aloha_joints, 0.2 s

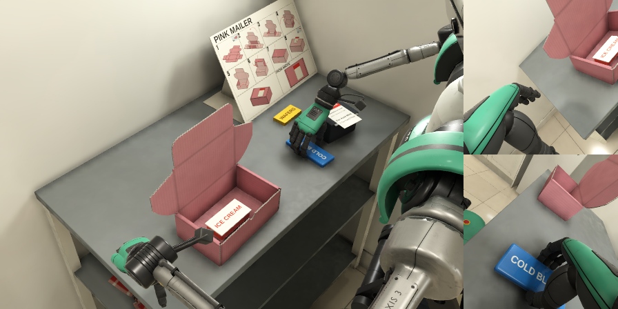R joints 30 71 -60 92 111 -45 -76, 382 -306 18, 1 0 -100, 31 95 0, 53, tips 16 11 124, 21 79 125, 4 79 125, -13 79 122, -27 75 109. L joints 19 81 -30 102 93 -46 -19, 456 376 173, -1 -2 -100, -87 50 -1, 96, tips 15 12 123, 21 -106 124, 4 -107 125, -12 -106 122, -29 -104 102. Torso joints 405. Base. Camera 56 767 983, 36 -65 -67, -87 -49 0
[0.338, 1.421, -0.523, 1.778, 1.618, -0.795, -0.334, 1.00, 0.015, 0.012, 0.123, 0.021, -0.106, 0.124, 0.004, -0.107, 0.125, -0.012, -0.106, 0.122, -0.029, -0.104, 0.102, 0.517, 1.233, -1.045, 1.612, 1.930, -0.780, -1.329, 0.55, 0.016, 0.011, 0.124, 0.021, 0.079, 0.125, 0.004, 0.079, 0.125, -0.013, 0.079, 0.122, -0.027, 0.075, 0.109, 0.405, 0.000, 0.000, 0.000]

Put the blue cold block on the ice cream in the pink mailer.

[0.337, 1.422, -0.523, 1.778, 1.619, -0.793, -0.335, 1.00, 0.015, 0.012, 0.123, 0.021, -0.105, 0.124, 0.004, -0.107, 0.125, -0.012, -0.107, 0.122, -0.028, -0.105, 0.102, 0.530, 1.272, -1.032, 1.663, 1.928, -0.795, -1.291, 0.40, 0.015, 0.029, 0.122, 0.021, 0.068, 0.124, 0.004, 0.072, 0.124, -0.013, 0.076, 0.122, -0.027, 0.074, 0.109, 0.405, 0.000, 0.000, 0.000]
